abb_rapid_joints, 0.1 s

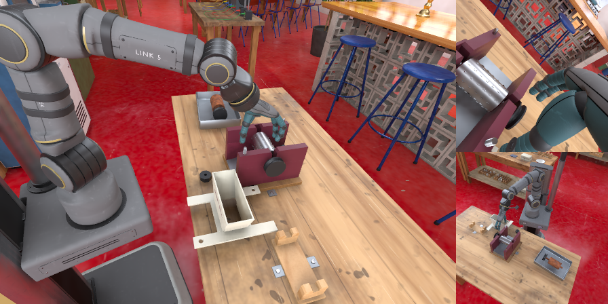R joints 57 -5 29 107 15 42 -20, 457 -156 182, 1 1 -100, 97 -26 0, 72, tips 13 -3 105, 18 82 106, 3 82 105. Torso joints 435. Camera 154 -511 516, 40 65 -64, 87 -49 4
MoveAbsJ [56.6,-5.4,28.7,106.6,15.4,42.5,-19.9], vmax, fine, tool0;
g_MoveTo 72.0;
Set_thumb [12.9,-2.8,104.6];
Set_index [17.8,81.5,105.5];
Set_middle [2.9,82.1,105.4];
Set_torso [435.1];

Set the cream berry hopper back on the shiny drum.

MoveAbsJ [58.8,-12.5,18.0,113.6,26.3,46.7,-37.8], vmax, fine, tool0;
Set_thumb [12.9,-3.2,104.7];
Set_index [17.9,82.3,105.4];
